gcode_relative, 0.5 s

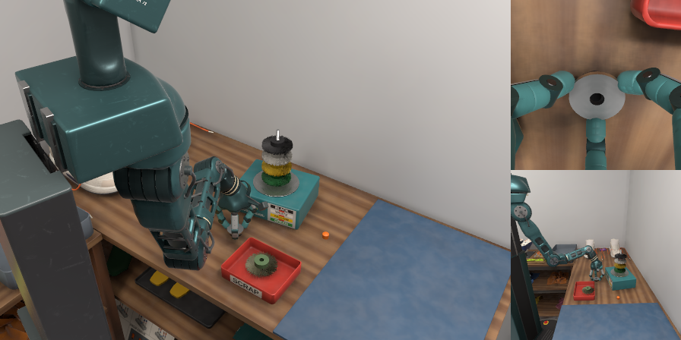R 427 278 804, 0 0 -100, -99 10 0, 41, tips 0 -29 152, 25 15 152, -25 14 153. Base. Camera -193 -639 1839, 48 64 -60, 80 -60 0

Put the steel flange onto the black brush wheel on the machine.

G91 G1 X1.8 Y0.6 Z44.4 A0.0 B0.0 C-0.5 S26.5
